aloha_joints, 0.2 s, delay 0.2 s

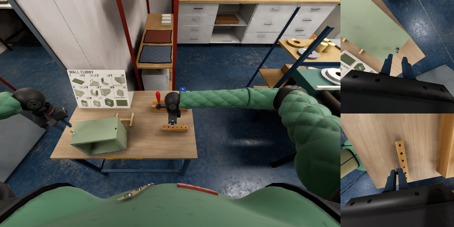R joints 63 33 -95 116 61 -83 -2, 565 -12 151, 0 0 -100, 100 -3 0, 8. L joints 55 95 -80 129 76 -69 -109, 463 538 274, 0 0 -100, -56 83 0, 26. Torso joints 891. Base. Head 0 54. Camera 133 5 859, 58 0 -82, 0 -100 0
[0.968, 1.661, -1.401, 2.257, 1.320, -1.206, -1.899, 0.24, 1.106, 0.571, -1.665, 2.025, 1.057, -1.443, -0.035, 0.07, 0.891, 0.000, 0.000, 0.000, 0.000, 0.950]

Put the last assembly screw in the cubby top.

[0.968, 1.662, -1.400, 2.262, 1.318, -1.209, -1.895, 0.24, 1.125, 0.369, -1.638, 1.993, 1.091, -1.537, 0.105, 0.00, 0.891, 0.000, 0.000, 0.000, 0.000, 0.950]
